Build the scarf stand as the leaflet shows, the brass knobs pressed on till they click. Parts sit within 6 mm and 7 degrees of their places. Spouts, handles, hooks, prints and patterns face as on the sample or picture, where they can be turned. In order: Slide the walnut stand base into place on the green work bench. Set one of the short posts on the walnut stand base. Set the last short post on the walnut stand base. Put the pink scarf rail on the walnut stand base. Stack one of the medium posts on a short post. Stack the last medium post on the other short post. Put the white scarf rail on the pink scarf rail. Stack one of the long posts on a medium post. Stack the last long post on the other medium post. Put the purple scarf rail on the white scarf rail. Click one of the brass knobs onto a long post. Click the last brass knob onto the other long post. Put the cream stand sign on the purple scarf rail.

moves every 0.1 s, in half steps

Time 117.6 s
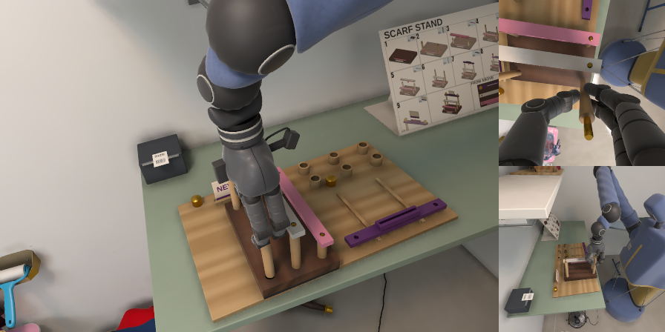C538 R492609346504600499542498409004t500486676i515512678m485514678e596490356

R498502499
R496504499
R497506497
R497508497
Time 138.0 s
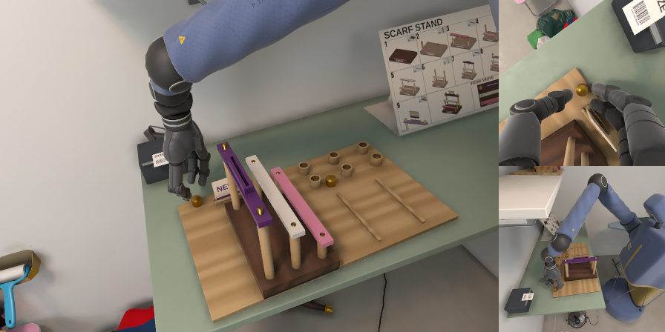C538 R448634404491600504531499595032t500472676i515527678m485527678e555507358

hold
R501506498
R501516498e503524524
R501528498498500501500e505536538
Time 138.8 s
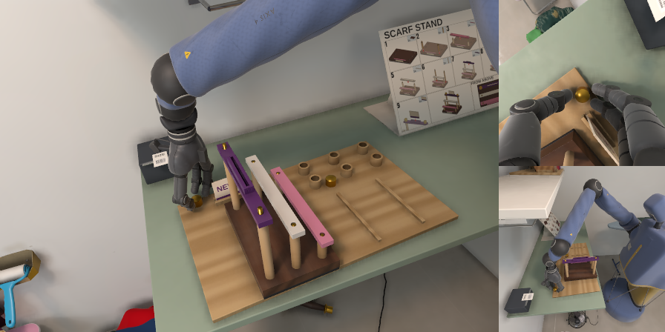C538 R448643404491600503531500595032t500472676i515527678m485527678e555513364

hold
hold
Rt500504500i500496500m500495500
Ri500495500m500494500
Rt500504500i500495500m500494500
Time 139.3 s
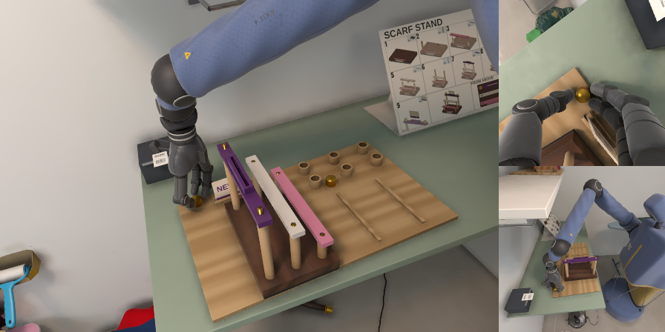C538 R448643404491600503531500595024t500476676i515523678m485522678e555513364

Rt500504500i500495500m500494500
Rt500504500i500495500m500494500
Rt500504500i500495500m500494500
Rt500499500i500495500m500499499
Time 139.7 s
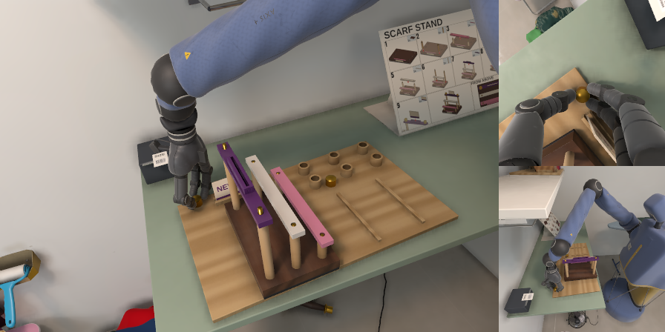C538 R448643404491600503531500595017t500478677i515518678m485518679e555513364

Ri500495500
Ri500494500
Rt500504499i500498499m500496499
Rt500510497i500496498m500493498
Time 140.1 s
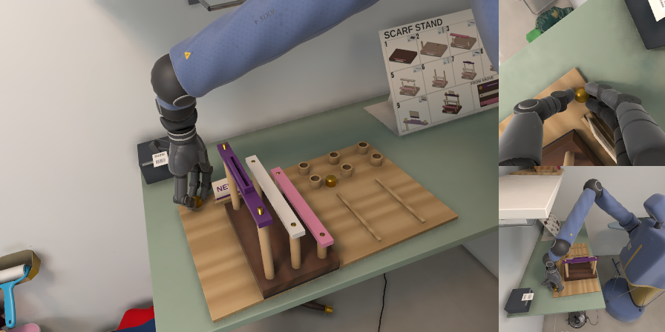C538 R448643404491600503531500595016t500477677i515515679m485517678e555513364

hold
Rt500508497
R499490498t500508497i500495498m500493498
R499478498t500509497i500494498m500492498
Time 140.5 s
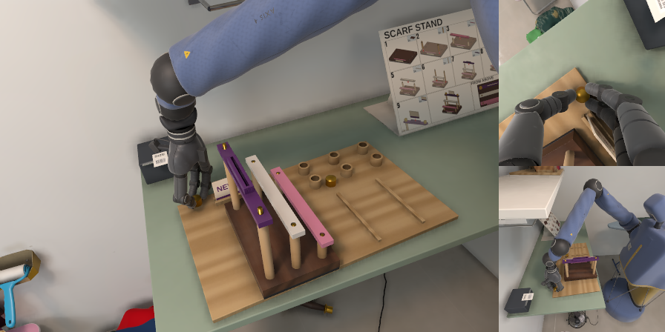C538 R448642404491600503531500595014t500479676i515515678m485517678e555513364

R501458496500504500500i500494497
R502440491502508499500m500492497
R501422481503518497500
R504410472503526497500
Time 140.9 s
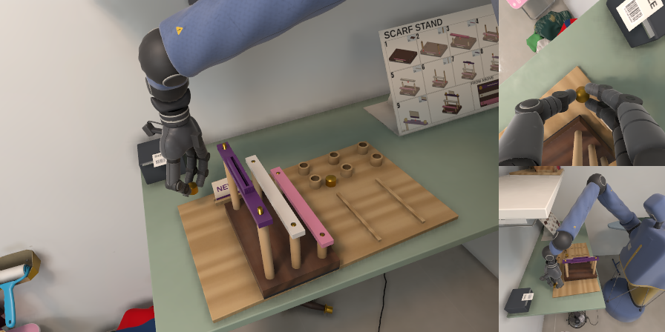C538 R448628401492600505540498591014t500479676i515514677m485517678e557507359

R509404466503532497500t500510497i500494498m500491497
R514400462503536497500t500511496i500493497
R519402461503538497500t500513495i500492497m500489496
R524406463503536497500i500491497
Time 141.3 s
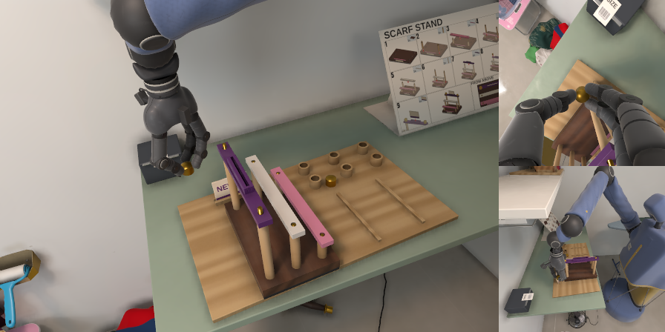C538 R452607393496599510563495577013t500479676i515514677m485517678e561496350

R533414465502536499500
R542422466502536501500
R556434472501534502500
R564448478499532502500
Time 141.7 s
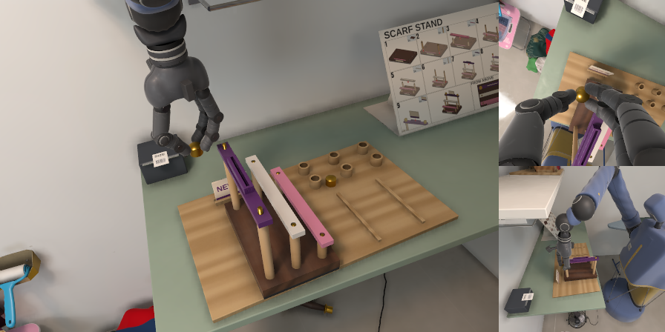C538 R463591387496599512581496558013t500479676i515514678m485517678e572487345

R567460488497530503500
R565470493494526502500
R551484497492518502500
R535494500494514500500
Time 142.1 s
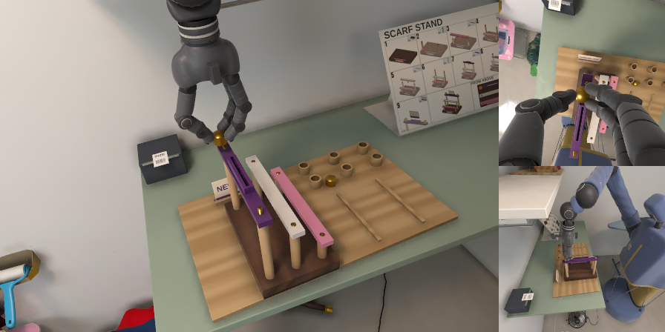C538 R475586386495599509590500543013t500479676i515514678m485517678e587485347

R518504499
R503510497
R497508497m500488495
hold
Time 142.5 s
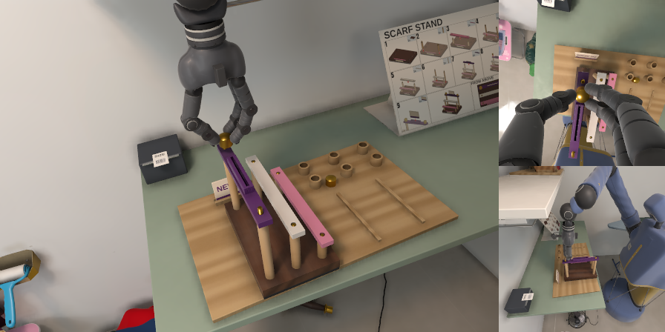C538 R477587386496600508591500541013t500479676i515514678m485516678e588486349

hold
R499498498
hold
R495500504498500499500
R491500511497500497500
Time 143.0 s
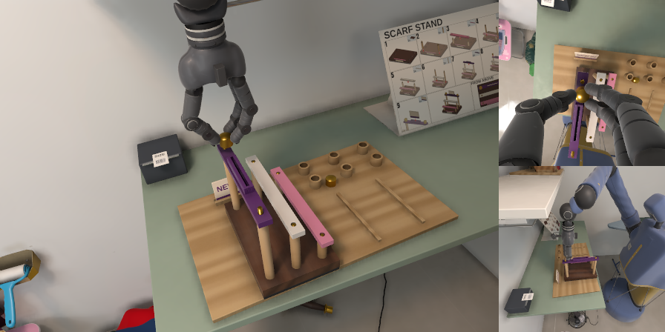C538 R477588386497600508591500541013t500479676i515514678m485516678e588486349

R489502518497500497500
R489502518496500495500
R492506515
R495510506
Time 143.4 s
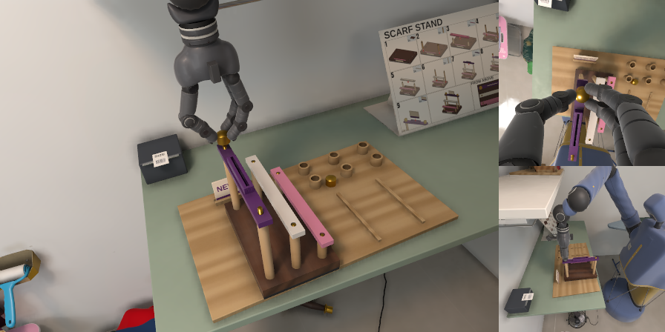C538 R475589391500600505591498541013t500479676i515514678m485516678e582487349

R500510500
R499510498
R497510497
R497510497
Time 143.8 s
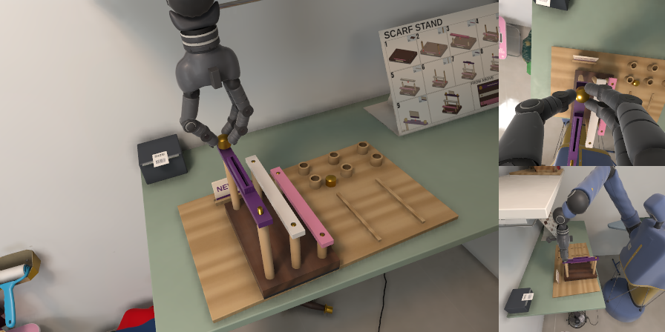C538 R475592391500600505591498541013t500479676i515514678m485516678e582488350

hold
R499500498
Rt500510497i500494498m500489496
Rt500508497i500496498m500491496
Rt500511497i500494498m500489496
Rt500519492i500487495m500483493
R499502496t500523490i500484493m500480491
Rt500526487i500481491m500477489
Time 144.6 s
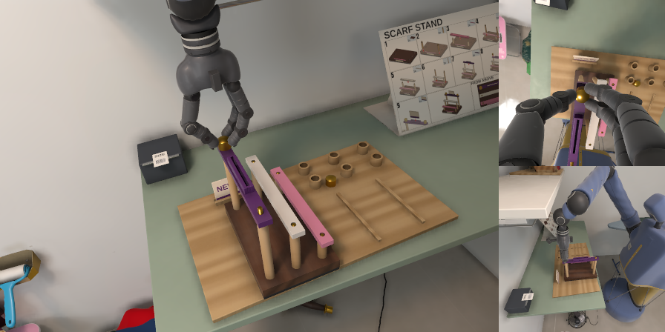C538 R475593391500600505591498541012t500480676i515514677m485516678e582489351

Rt500524489i500483493m500478490
R498506499t500527487i500481492m500476489
R498512499t500530485i500478490m500473487
R499520498t500532483i500477489m500472486
R499528498t500531484
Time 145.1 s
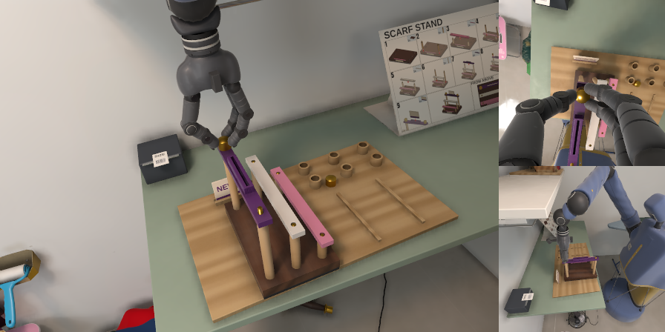C538 R475593391499600505591498541011t500481675i515513677m485516677e582489351

R498534499t500532483i500476488m500474488
R498538499i500476489
hold
hold
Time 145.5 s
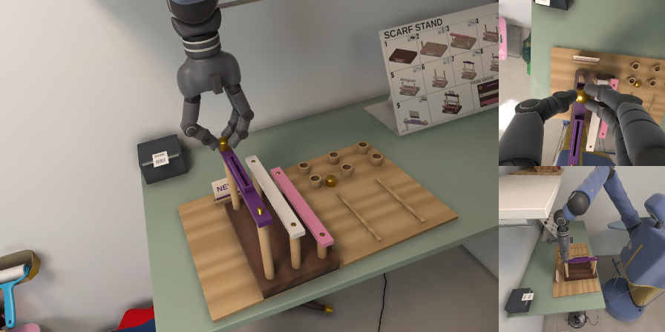C538 R475594391499600506591499541011t500481675i515513676m485516676e582490352

R499526498
R499516498
R499508498
R501502496
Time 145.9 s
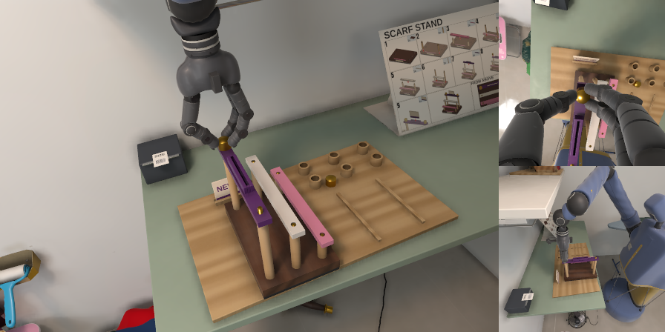C538 R475593391500600505591498541011t500481675i515513677m485516677e582489351

R500502494
hold
R499502496
hold
Rt500529486i500477490m500475490
R499498496t500524489i500481492m500479492
R499496496t500520492i500484494m500482494
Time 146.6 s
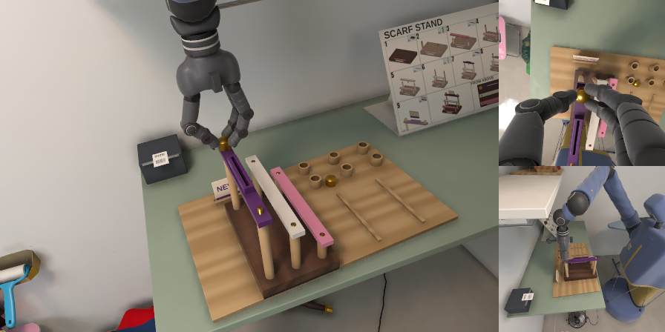C538 R475593391500600505591498541011t500481675i515513677m485516677e582489351

R499492498t500518492i500486494m500484494
R499490498t500517493i500488495m500486494
Rt500516494i500489496m500487495
R497496497t500515495i500490496
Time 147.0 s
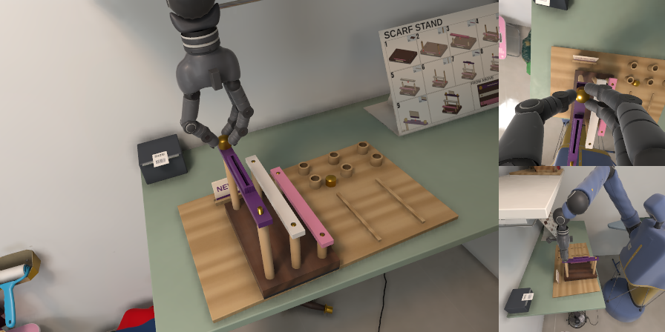C538 R475592391500600505591498541012t500480676i515514677m485516678e582489351

Rt500514495m500488496
Rm500489496
Ri500491496
hold
R499500498
R499502498t500513495
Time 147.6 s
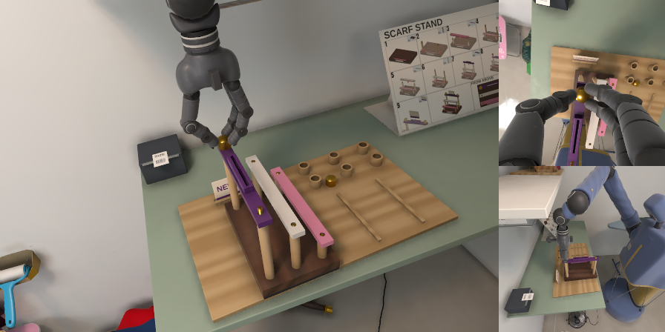C538 R475592391500600505591498541013t500480676i515514677m485516678e582489351

R499504498
R497504497i500491497m500490497
R497502497
hold
R499502498
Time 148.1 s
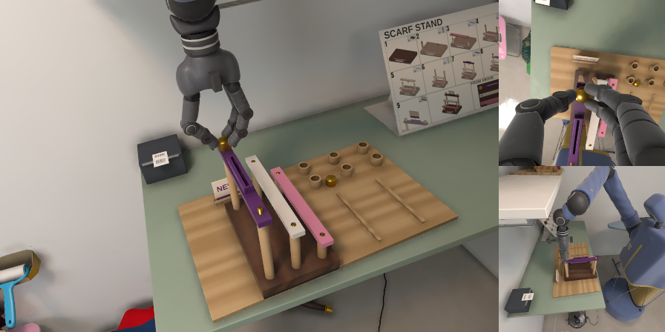C538 R475593391500600505591498541013t500480676i515514678m485516678e582489351

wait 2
Rt500507497i500496498m500495498
Rt500499500i500499500m500499500
R499500496t500498500i500502500m500501500
Rt500498500i500503500m500503500
Rt500497500i500504500m500505500
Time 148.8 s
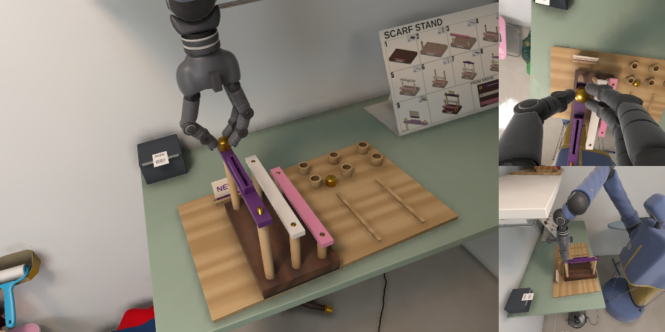C538 R475593391500600505591498541017t500477676i515516678m485518678e582489351

Rt500493500i500511500m500510500
Rt500493500i500512500m500509500
Rt500497500i500508500m500505500
Rt500501500i500503500
